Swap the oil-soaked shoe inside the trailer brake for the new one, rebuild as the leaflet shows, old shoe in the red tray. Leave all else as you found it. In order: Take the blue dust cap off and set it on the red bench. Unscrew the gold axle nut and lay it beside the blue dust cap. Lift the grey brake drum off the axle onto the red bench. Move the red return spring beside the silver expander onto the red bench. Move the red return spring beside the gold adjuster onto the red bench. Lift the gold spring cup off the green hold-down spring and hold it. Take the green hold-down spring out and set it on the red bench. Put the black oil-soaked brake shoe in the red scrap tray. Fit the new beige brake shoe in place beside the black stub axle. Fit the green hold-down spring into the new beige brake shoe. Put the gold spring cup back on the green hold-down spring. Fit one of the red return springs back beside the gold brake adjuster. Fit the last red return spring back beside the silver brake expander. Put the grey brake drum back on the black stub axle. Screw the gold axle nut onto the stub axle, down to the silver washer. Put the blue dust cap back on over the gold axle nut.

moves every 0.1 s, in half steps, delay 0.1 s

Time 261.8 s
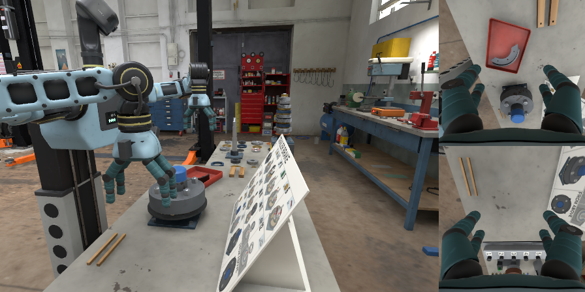C515 R462554355500600500599500486100t519442631i519558631m481558631r481442631e393508322 L481542491500600499595499470099t519558631i519443631m481442631r481558631e454506561

R498500499
hold
hold
hold
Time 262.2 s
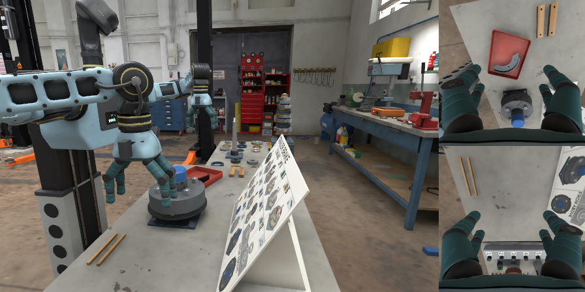C515 R462554355500600500599500486100t519442631i519558631m481558631r481442631e393507322 L482542497500600499596499471099t519558631i519443631m481442631r481558631e449506564

hold
hold
hold
hold
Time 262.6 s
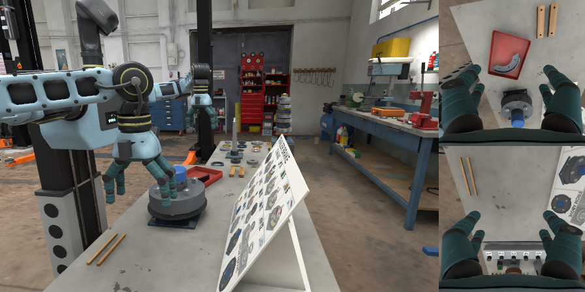C515 R462554355500600500599500486100t519442631i519558631m481558631r481442631e393508322 L482542497500600500596500471099t519558631i519443631m481442631r481558631e449506564

hold
hold
hold
